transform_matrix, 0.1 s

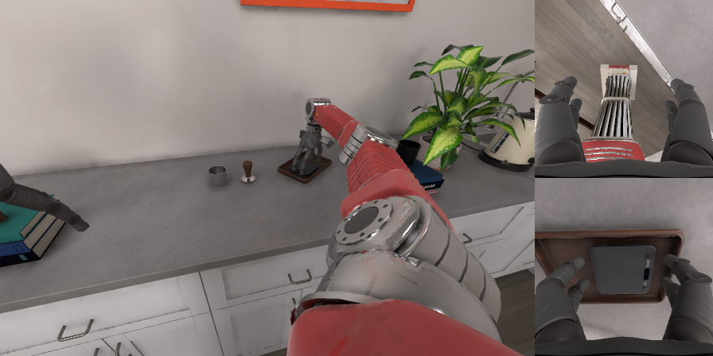R 341 -839 950, 8 -1 -100, 17 99 0, 111, tips 18 -63 147, 18 64 147, -18 63 147, -18 -63 146. L 468 -58 1157, 0 0 -100, 0 -100 0, 126, tips 18 74 147, 18 -74 147, -18 -74 147, -18 74 147. Camera 73 -76 1406, 43 -71 -56, -86 -52 0
right matrix: -0.983 0.167 0.079 0.341 0.166 0.986 -0.013 -0.839 -0.080 0.000 -0.997 0.950; gripper: 0.111; thumb: 0.018 -0.063 0.147; index: 0.018 0.064 0.147; middle: -0.018 0.063 0.147; ring: -0.018 -0.063 0.146
left matrix: 1.000 0.000 -0.002 0.468 0.000 -1.000 0.000 -0.058 -0.002 0.000 -1.000 1.157; gripper: 0.126; thumb: 0.018 0.074 0.147; index: 0.018 -0.074 0.147; middle: -0.018 -0.074 0.147; ring: -0.018 0.074 0.147

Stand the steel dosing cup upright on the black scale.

right matrix: -0.983 0.167 0.078 0.347 0.166 0.986 -0.013 -0.832 -0.079 0.000 -0.997 0.990; gripper: 0.098; thumb: 0.018 -0.055 0.148; index: 0.018 0.052 0.149; middle: -0.018 0.051 0.149; ring: -0.018 -0.050 0.148
left matrix: 1.000 0.000 -0.001 0.468 0.000 -1.000 0.000 -0.058 -0.001 0.000 -1.000 1.157
